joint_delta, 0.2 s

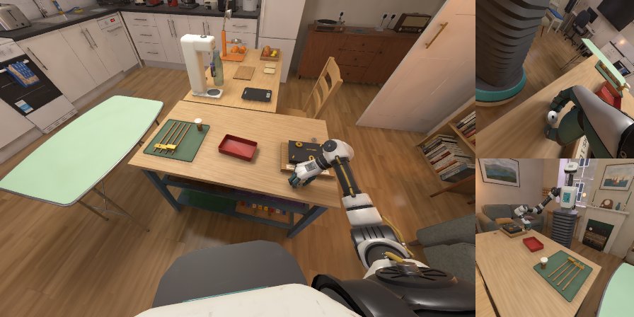R joints 17 36 88 73 -101 -83, 410 -349 777, 0 0 -100, 0 100 0, 36, tips 15 21 124, 23 72 125, 6 72 125, -10 41 66, -22 40 58. Torso joints 331. Base. Head -8 49. Camera 91 -15 1425, 61 -8 -78, -13 -99 0

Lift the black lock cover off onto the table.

R499514522518494521500t499500500i500500500r500499500l500500500 B500500500
